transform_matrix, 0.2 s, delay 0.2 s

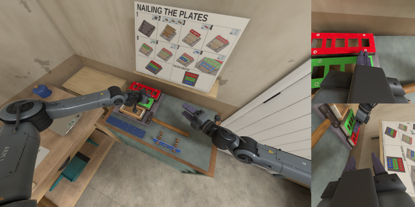R 520 -107 231, 70 67 -26, 19 18 96, 50. L 664 121 118, 64 -35 -68, -47 -88 0, 2. Base. Head 8 58. Camera 228 10 729, 53 7 -85, 14 -99 0
right matrix: -0.690 0.192 0.698 0.520 0.724 0.180 0.666 -0.107 0.002 0.965 -0.264 0.231; gripper: 0.050
left matrix: 0.602 -0.474 0.642 0.664 -0.324 -0.881 -0.346 0.121 0.729 0.001 -0.684 0.118; gripper: 0.002
base: 0.000 0.000 0.000
head: 0.139 1.011

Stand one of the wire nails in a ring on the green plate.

right matrix: -0.690 0.192 0.698 0.521 0.724 0.180 0.666 -0.107 0.002 0.965 -0.264 0.231
left matrix: 0.606 -0.472 0.640 0.663 -0.328 -0.881 -0.340 0.123 0.724 -0.004 -0.689 0.110; gripper: 0.000
